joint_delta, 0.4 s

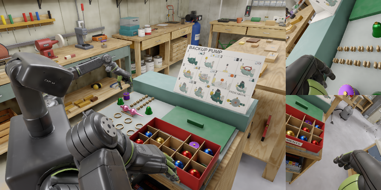R joints 144 78 -72 142 -59 108 -110, 217 -257 1125, 0 0 -100, 100 0 0, 96, tips 15 -12 123, 21 106 124, 4 106 125, -13 107 122, -28 104 102. L joints 96 76 -88 67 111 -66 -36, 512 531 963, 3 -2 -100, -91 40 -3, 28, tips 15 -17 125, 15 -76 126, 6 -43 74, -10 -40 66, -21 -39 59. Torso joints 345. Base. Camera 72 -526 1531, 41 77 -48, 87 -49 -3

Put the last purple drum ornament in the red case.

R500500500499500500500500 L482503495501507520489499t500500500i501499500m500500500r500500500l500500500 B500500500
